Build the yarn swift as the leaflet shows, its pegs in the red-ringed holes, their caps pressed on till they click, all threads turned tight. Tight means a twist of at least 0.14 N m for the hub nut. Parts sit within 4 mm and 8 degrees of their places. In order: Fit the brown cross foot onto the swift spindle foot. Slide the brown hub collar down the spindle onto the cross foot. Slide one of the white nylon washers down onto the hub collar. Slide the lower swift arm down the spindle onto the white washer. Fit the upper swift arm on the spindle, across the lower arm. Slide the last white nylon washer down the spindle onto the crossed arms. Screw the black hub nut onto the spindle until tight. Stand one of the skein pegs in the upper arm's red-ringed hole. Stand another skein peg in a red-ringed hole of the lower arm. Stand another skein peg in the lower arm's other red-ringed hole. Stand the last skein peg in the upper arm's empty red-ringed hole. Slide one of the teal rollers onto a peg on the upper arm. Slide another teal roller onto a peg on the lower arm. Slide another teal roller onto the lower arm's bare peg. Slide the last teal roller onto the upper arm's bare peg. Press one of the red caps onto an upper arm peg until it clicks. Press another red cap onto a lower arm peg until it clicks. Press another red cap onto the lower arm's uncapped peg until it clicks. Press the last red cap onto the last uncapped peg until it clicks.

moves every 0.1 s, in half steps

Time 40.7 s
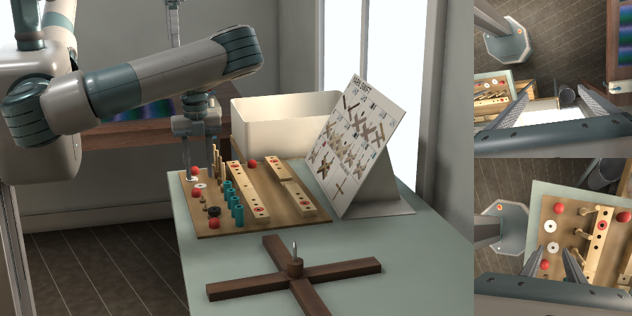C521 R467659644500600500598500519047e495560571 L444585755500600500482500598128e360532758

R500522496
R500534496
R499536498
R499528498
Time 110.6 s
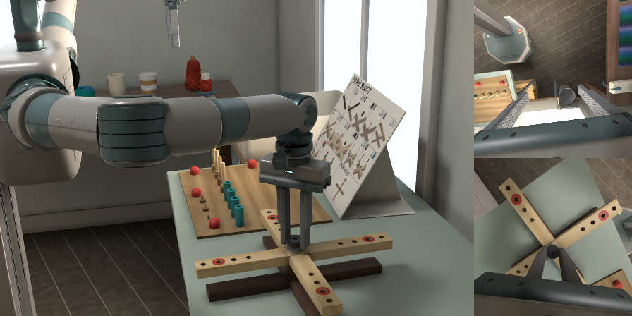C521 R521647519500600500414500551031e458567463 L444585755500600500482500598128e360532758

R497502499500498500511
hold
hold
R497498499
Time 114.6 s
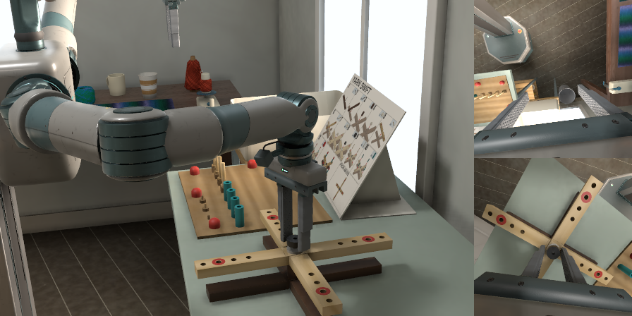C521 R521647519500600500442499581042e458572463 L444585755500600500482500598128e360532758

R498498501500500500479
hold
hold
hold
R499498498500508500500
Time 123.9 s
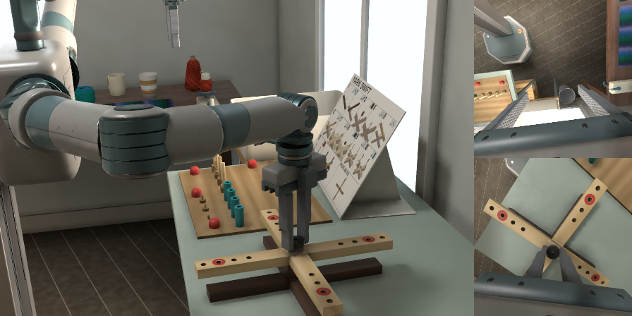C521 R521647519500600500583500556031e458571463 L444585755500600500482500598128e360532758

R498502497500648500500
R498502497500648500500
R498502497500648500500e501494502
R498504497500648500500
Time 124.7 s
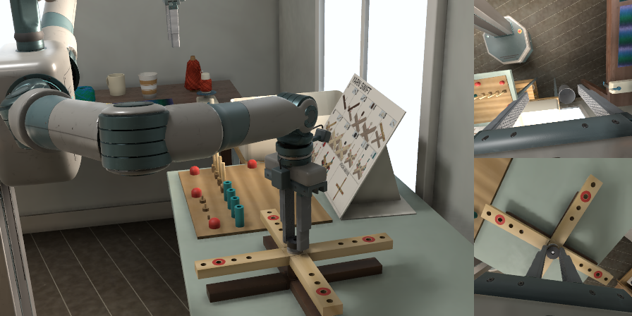C521 R522647519501600500558500418031e458570463 L444585755500600500482500598128e360532758

R496504498501648502500
R496504498501648502500
R495504499501648502500e506494506
R495504499501648502500
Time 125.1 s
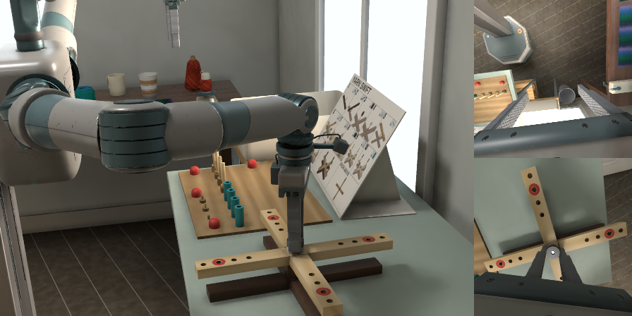C521 R522647519500600500470500405031e458569463 L444585755500600500482500598128e360532758

R496504500500648500500
R496504500500648500500
R496504500501646502500e505498504
R496504500501646502500
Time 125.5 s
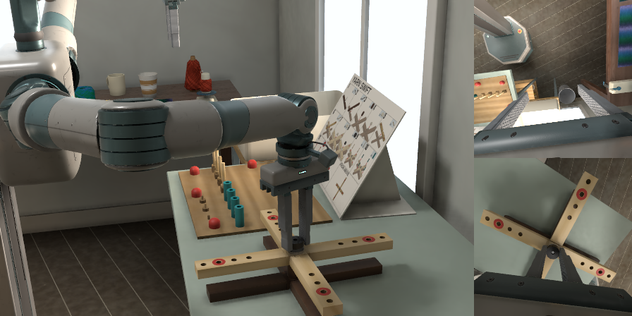C521 R522647519500600500410500457031e458569463 L444585755500600500482500598128e360532758

R496504500501646502500
R497504502501648502500e506494506
R497502502501640502500
R498502501500602500500
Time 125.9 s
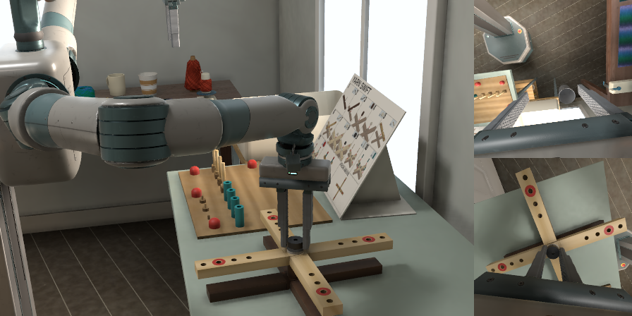C521 R521647519500600500406500535031e458568464 L444585755500600500482500598128e360532758

R498502501500558500500
hold
hold
hold
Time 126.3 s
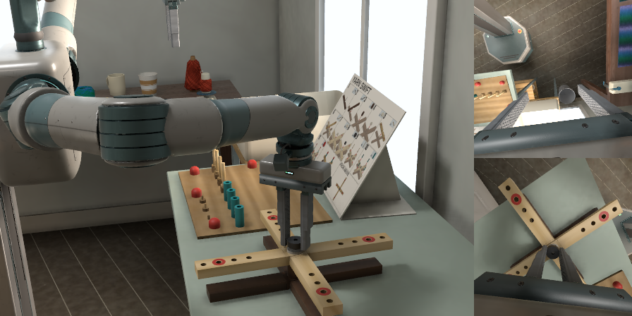C521 R521647519500600500413500550031e458567464 L444585755500600500482500598128e360532758

hold
R498502501500500500511
hold
hold
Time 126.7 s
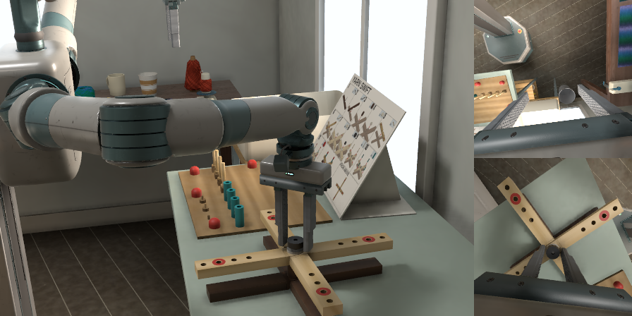C521 R522648519500600500414500550042e458568464 L444585755500600500482500598128e360532758

R497498499
R497498499500474500500
R497498499500430500500
R497498499500390500500e504502502
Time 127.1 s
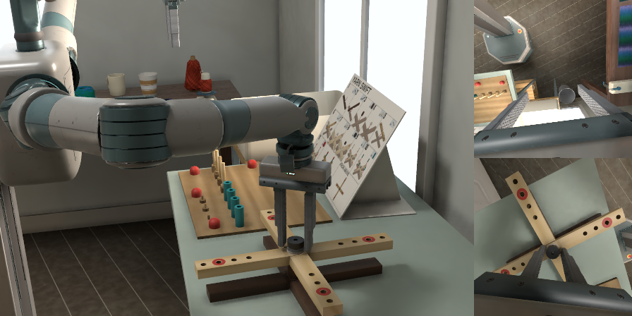C521 R521648519500600500405500532042e458568464 L444585755500600500482500598128e360532758

R499498498500366500500
R499498498502358499500
R499498498502354499500e504504502
R497498499500354500500
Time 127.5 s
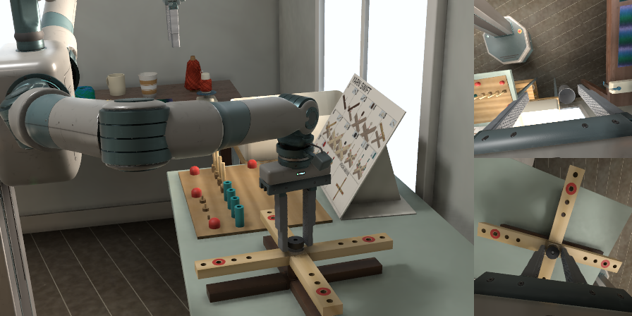C521 R521648519500600500411500455042e458569463 L444585755500600500482500598128e360532758

R497498499500352500500
R497498499500352500500e504502502
R499498498500352500500
R499498498500354500500
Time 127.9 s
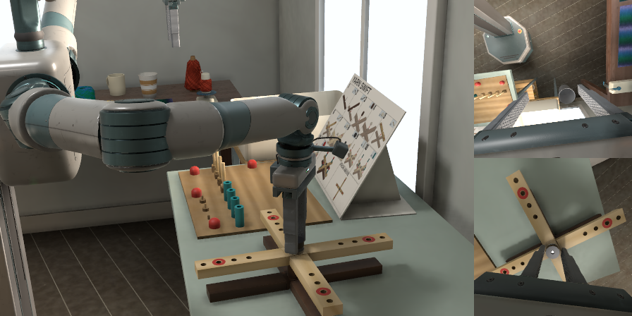C521 R521648519500600500472499404042e458569463 L444585755500600500482500598128e360532758

R499498498500354500500
R497498499500354500500e500500500
R497498499500352500500
R500498500502352499500
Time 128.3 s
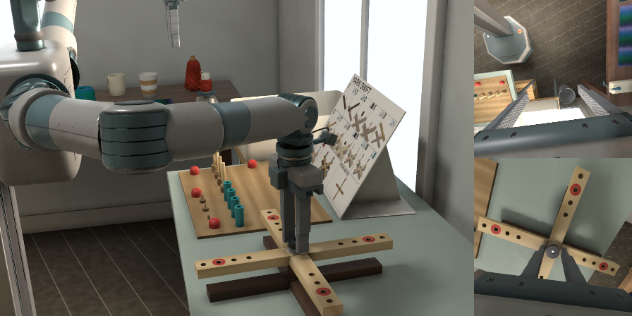C521 R521647519500600499542499409042e458570463 L444585755500600500482500598128e360532758

R500498500500352500500
R499500498500354500500e504504502
R499498498500354500500
R497498499500354500500
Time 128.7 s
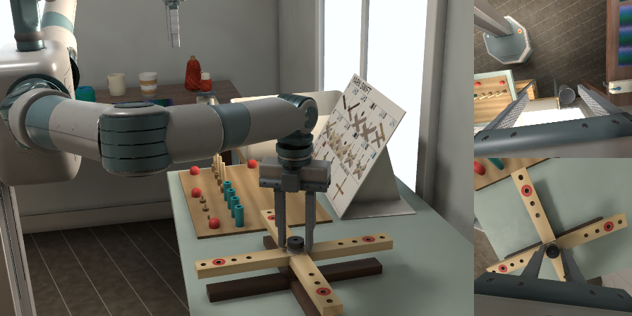C521 R522648519500600499598500479042e458571463 L444585755500600500482500598128e360532758

R497498499500352500500e500500500
R497498499500352500500
R498498501500352500500
R498498501500354500500
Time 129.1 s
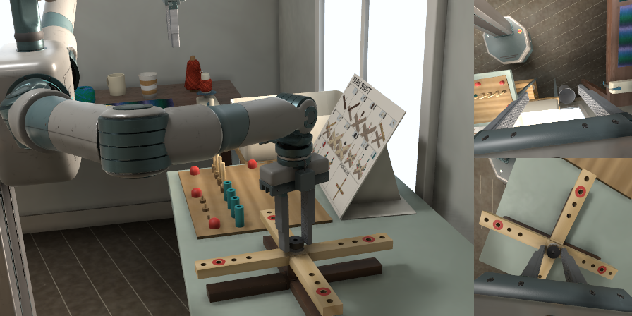C521 R521647519501600500582500557042e458571463 L444585755500600500482500598128e360532758

R498498501500354500500e504504502
R499498498500354500500
R499498498500352500500
R499498498500352500500e504502502
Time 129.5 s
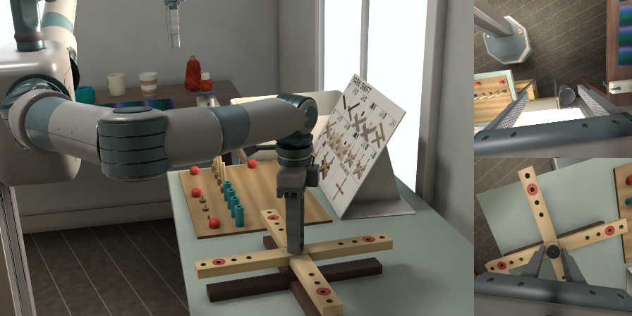C521 R522647519500600500514499599042e458572462 L444585755500600500482500598128e360532758

R497498499500352500500
R497498499500378500500
R497498499500422500500
hold
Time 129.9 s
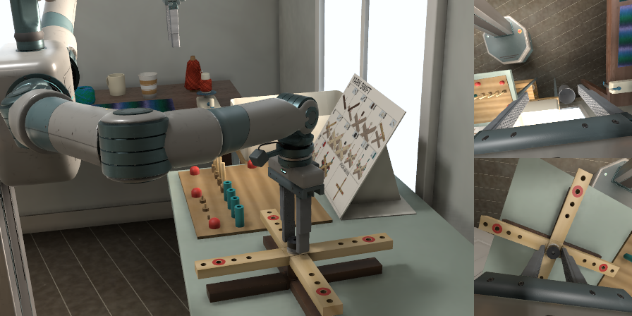C521 R521647519500600501454499589042e458573462 L444585755500600500482500598128e360532758

hold
R498498501500496500500
hold
hold
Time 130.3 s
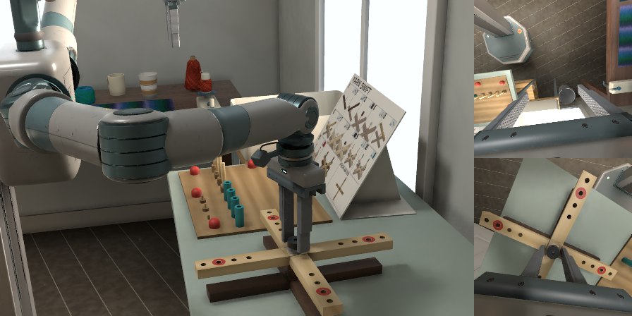C521 R521647519500600501451499587042e458573463 L444585755500600500482500598128e360532758

R499498498500500500479
hold
hold
hold
R499500498499508498500
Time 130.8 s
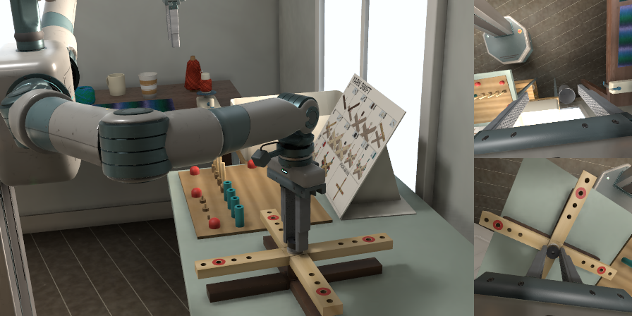C521 R521647519500600501451499587032e458573463 L444585755500600500482500598128e360532758

R499500498499540498500
R499500498500578500500e501492502
R499500498500606500500
R499502498500620500500
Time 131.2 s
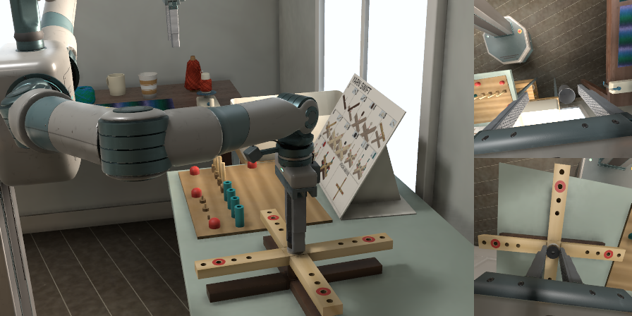C521 R521647519500600501490499599032e458572463 L444585755500600500482500598128e360532758

R499502498498626501500
R499502498500626500500
R499504498500628500500e505498504
R498504497500628500500
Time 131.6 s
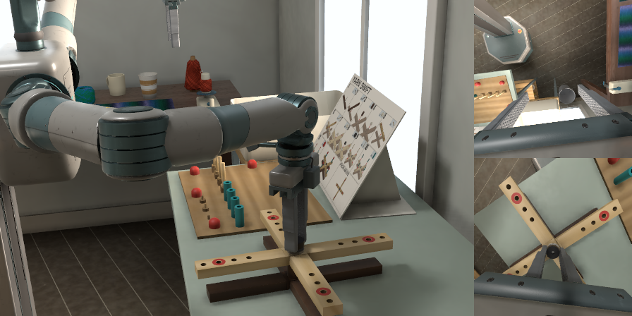C521 R522647519500600500549500587032e458572463 L444585755500600500482500598128e360532758

R498504497500628500500
R498506497500626500500e506494506
R498506497500626500500
R498506497500620500500
